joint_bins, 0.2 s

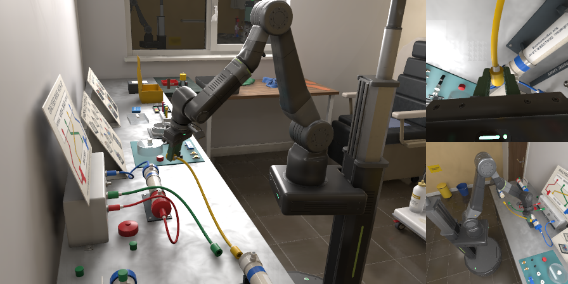R joints -16 33 99 -25 42 70, 552 18 150, 21 -23 -95, 59 80 -6, 22. Torso joints 506. Base. Camera 489 1223 663, -6 -93 -36, -100 5 3

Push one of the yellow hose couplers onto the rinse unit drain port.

126 130 109 140 132 75 1 128 128 128 128
